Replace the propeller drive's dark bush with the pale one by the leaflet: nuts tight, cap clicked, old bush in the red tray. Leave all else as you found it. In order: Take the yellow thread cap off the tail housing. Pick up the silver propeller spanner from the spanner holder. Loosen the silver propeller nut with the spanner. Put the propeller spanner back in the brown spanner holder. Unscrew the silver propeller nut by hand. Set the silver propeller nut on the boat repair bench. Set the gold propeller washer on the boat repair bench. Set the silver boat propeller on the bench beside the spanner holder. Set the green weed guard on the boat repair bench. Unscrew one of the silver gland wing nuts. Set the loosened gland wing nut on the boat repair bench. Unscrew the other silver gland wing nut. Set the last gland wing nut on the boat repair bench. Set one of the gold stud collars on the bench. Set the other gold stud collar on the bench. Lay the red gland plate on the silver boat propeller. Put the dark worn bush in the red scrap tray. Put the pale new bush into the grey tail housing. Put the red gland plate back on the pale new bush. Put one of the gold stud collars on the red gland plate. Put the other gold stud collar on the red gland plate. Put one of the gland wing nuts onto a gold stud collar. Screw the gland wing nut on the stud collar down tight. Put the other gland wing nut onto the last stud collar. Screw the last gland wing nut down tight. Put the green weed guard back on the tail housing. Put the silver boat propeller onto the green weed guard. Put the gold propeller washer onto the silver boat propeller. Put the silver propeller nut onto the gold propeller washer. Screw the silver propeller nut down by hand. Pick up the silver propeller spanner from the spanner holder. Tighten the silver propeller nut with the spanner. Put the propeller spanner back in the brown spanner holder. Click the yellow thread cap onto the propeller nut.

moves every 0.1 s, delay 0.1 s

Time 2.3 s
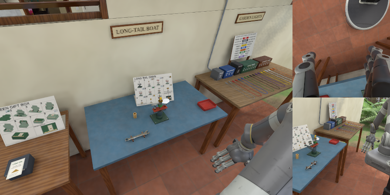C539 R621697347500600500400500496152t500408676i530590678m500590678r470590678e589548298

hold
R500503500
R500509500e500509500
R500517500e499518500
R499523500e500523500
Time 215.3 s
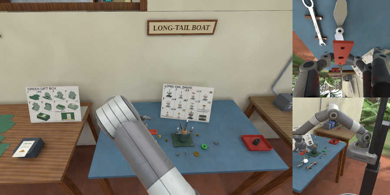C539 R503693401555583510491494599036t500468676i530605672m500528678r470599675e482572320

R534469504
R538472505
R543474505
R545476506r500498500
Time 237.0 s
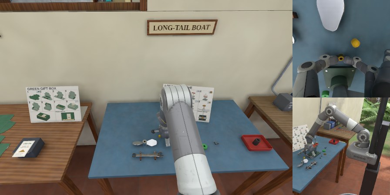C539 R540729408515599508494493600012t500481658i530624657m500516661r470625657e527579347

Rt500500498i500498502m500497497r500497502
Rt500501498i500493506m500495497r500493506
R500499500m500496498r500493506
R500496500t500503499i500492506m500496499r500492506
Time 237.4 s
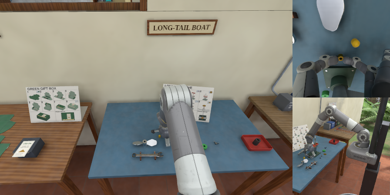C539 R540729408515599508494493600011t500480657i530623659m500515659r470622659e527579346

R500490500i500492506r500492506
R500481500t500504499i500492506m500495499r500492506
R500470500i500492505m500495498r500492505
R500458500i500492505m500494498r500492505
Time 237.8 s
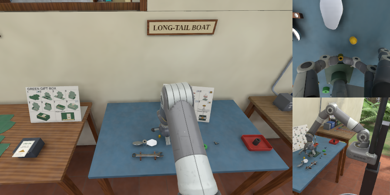C539 R540723408515599508493493600010t500481658i530612667m500514660r470612667e527576345

R503451500t500504498i500492505m500494497r500492505
R507450500i500492505r500492505
R514452501i500492504r500492505
R522454502
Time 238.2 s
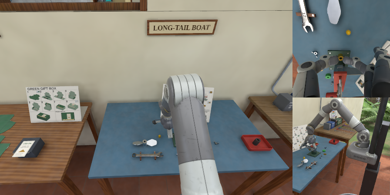C539 R542702408515599509493492599010t500481658i530602673m500514660r470602673e530563336

R527460501
R527468501i500496501
R523481501
R516495501
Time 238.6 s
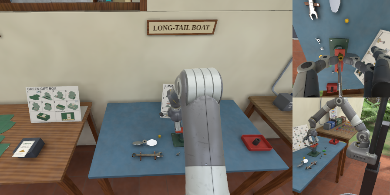C539 R553685409515599508494493600010t500481658i530596675m500514660r470598675e536554328

R510505501
R504509501
R501508500
R500505500
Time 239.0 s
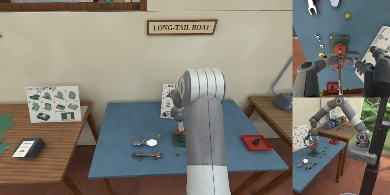C539 R556687409515599508494493600010t500481658i530594676m500514660r470598676e538554329

hold
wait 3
R500501499
R499503499501500499500
R499504499
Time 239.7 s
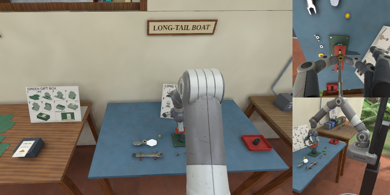C539 R556688409515599508494493600010t500481658i530594676m500514660r470598676e538555330

R500505500
R501508500
R500510500
R500511500
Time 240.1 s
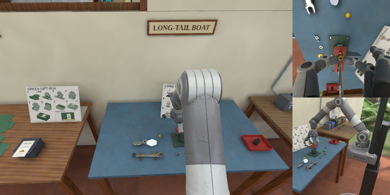C539 R556691409516598509494492599010t500481658i530594676m500514660r470598676e538556331

R500512500
R500510500
R500506500
hold
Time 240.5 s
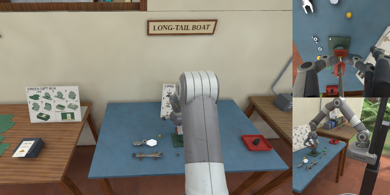C539 R556696409516598508494493600010t500481658i530594676m500514660r470598676e538558333

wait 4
Rt500502499m500497498
R500500500t500499500m500499500
R500499500t500498500m500502500
R500498500t500497500m500503500
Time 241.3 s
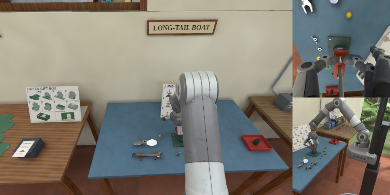C539 R556696409516598509494492599010t500481658i530594676m500515660r470598676e538559333

R500493500t500495500i500504498m500507500r500503498
R500486500t500496500i500514493r500514491
R500476500500501501500t500498500i500522488r500520487
R501467500500502501500i500520488r500519487
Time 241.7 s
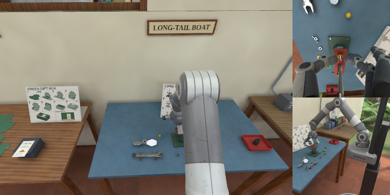C539 R556694409516598509493492599018t500478658i530596675m500519660r470599675e538557332

R504460500500503501500i500514490r500514490
R507458499499504502500i500510492r500508493
R511464499499504502500i500507494r500505496
R516472499500503502500i500505496r500502498
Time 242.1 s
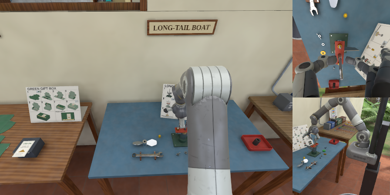C539 R558677409514599508498492600022t500476658i530619661m500521660r470623659e540550324

R522479498500503502500r500504496
R527485497499504502500r500503497
R532494497499504502500r500503497
R535501497500504502500r500504496
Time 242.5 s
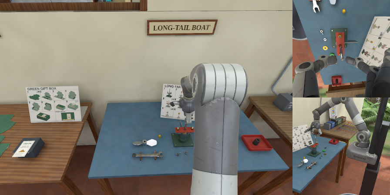C539 R567667408511599507504492600022t500476658i530625657m500521660r470622659e544546320

R539508496500505502500
R542512496500506503500
R546516496500507504500
R548518495501507504500
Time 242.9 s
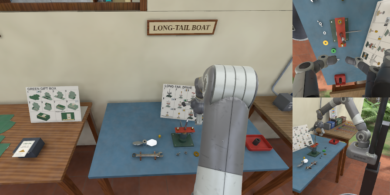C539 R581669407509599507510493599022t500476658i530625657m500521660r470622659e552549322

R549518495501507503500
R549518494501508503500
R548520495501508503500
R547522495502507503500
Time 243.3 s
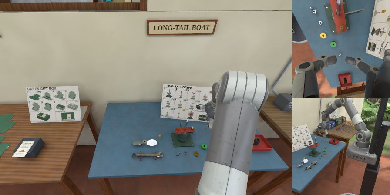C539 R602676405504600506521493597022t500476658i530625657m500521660r470622659e565556326

R543524496502506503500
R539527496502506503500
R531531496501505502500
R524535497501505502500
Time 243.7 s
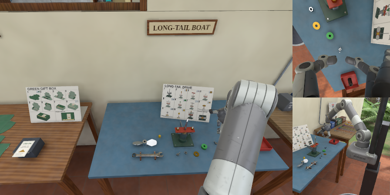C539 R624688403499600508533493594022t500476658i530625657m500521660r470622659e578566329

R514539499502505502500
R506543499502504501500
R501542499501504501500
R499538501501503501500
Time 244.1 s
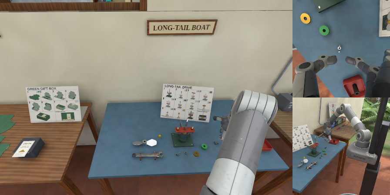C539 R631703402496600509539494592022t500476658i530625657m500521660r470622659e586577333

R499527500501502500500
R499516499
R499506500
R500503500
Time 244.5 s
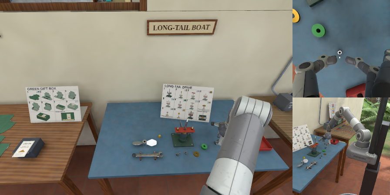C539 R631717402495599509543494590022t500476658i530625657m500521660r470622659e589585336

hold
hold
hold
hold
R500504500
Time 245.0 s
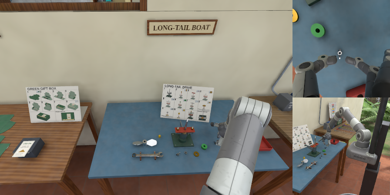C539 R631719402495599510543493590022t500476658i530625657m500521660r470622659e589585336

R499509499
R499514499
R500517499
R500516499
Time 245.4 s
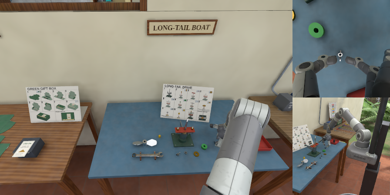C539 R631723402495599510543493590022t500476658i530625657m500521660r470622659e590588337

R500512500
R500509500
R500506500
R500503500
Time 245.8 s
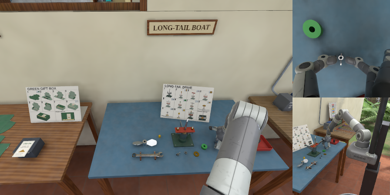C539 R631728402495599510543493590022t500476658i530625657m500521660r470622659e591592338

R499501500
hold
hold
R500500500
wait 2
Rt500505500m500494500r500503497
hold
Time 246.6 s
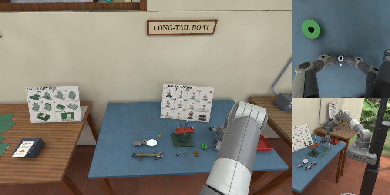C539 R631729402495599510543493590022t500476658i530625657m500521660r470622659e591592338

hold
Rt500504500m500494499
Rt500503500m500494500
Rt500503500
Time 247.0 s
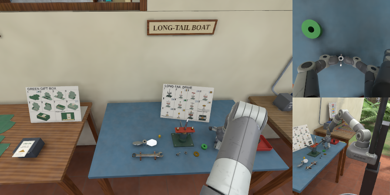C539 R631729402495599510543493590011t500481658i530625657m500515660r470621660e591592338

Rt500499499m500499499
Rt500501498i500497503m500496497r500502498
Rt500502498i500493506r500498502
Rt500504498i500493506m500495497r500496504
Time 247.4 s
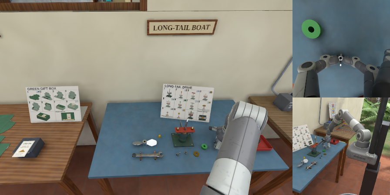C539 R631729402495599510543493590009t500481658i530624657m500513660r470621660e591592338

R500499500i500492506m500494497r500494505
R500496500i500492506r500493505
R499488500500499500500i500492506r500492506
R498479500i500492505
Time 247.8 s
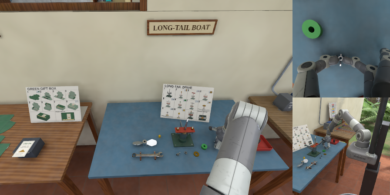C539 R631728402495599510543493590009t500481658i530615665m500513660r470615665e591592338

R492470502500497500500i500492505r500494504
R481465504500494500500i500492505r500498502
R469463506500491500500i500492505
R461464507500488500500i500493504r500499500
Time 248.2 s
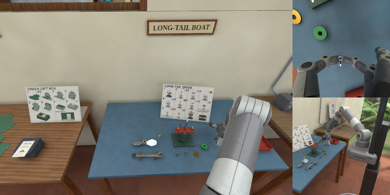C539 R627717402495599510538493592009t500481658i530606671m500513660r470608671e587582335

R458465508499487500500i500496502r500499500
R458466509499486501500
R457467509499486501500i500498500
R457468508499486500500
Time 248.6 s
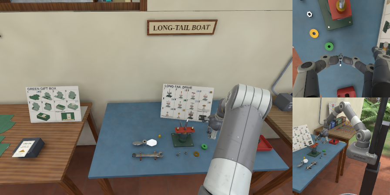C539 R609701406493599509520492598008t500481658i530599675m500513660r470602674e578569332

R457469508499488500500i500497501
R458472508499490500500i500497501
R465481507500492501500
R473494505500494501500
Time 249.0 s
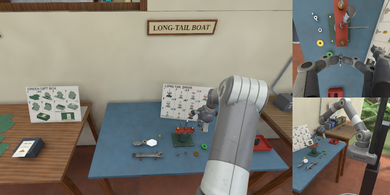C539 R590687409492599507501493600008t500481658i530596675m500513660r470602674e568560329

R484504503
R493509502499499500500
R499509500
hold
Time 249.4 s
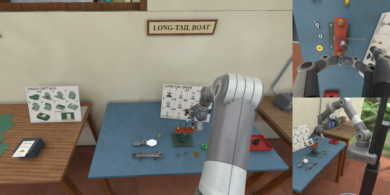C539 R582687410492599506496493600008t500481658i530595676m500513660r470602674e565560330

R500501500
hold
hold
hold
hold
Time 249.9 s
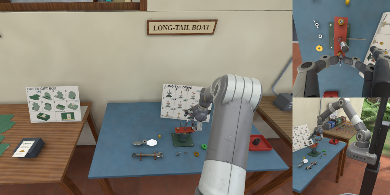C539 R582689410491599506496493600008t500481658i530595676m500513660r470602674e565560331

R500501500499500501500
R501502500498500501500
R501504500498499501500
R500505500
R500505500499500500500
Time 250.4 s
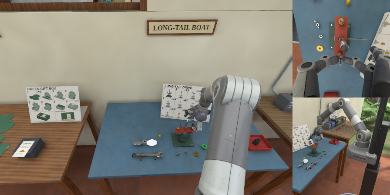C539 R582690410490599504495495600008t500481658i530595676m500513660r470602674e566562332

R500505500
R500505500
R500505500
hold
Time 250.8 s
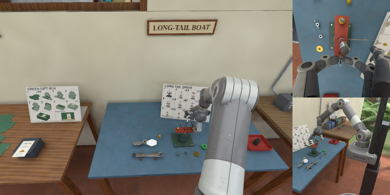C539 R582692410490599503495496600008t500481658i530595676m500513660r470602674e566564333

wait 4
Rt500502499m500497499r500503498
Rt500500499m500499500r500501500
R500499500t500498500m500502500
Rt500497500m500503500
